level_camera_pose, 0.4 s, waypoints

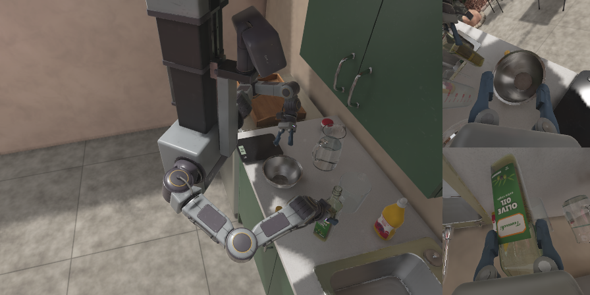R 357 943 593, 62 72 31, -48 3 87, 62. L 250 923 947, -28 57 -77, -57 55 61, 72. Base. Camera 1101, -2 71 71, 100 3 0
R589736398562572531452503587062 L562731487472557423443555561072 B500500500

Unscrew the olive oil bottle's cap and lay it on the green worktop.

R590737397561572533452501588072
